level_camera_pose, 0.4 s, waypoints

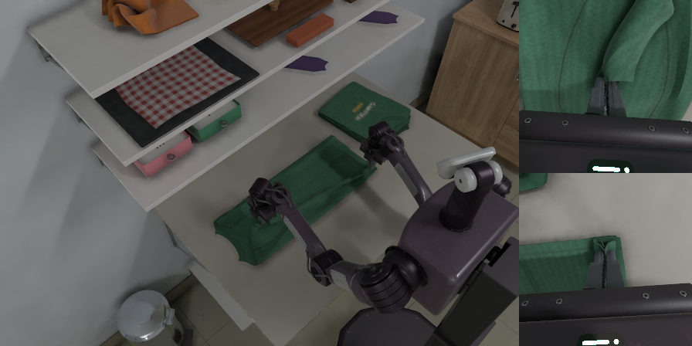R 370 1465 1164, -2 100 2, 65 3 -76, 3. L -78 1463 917, -3 100 4, 65 5 -76, 3. Base. Camera 1495, -5 79 62, 100 6 0
R592866541498600502565503424003 L480866479497600504565505424003 B500500500

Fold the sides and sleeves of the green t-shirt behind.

R592866541498600502565503424032 L480866479497600504565505424037 B501500500
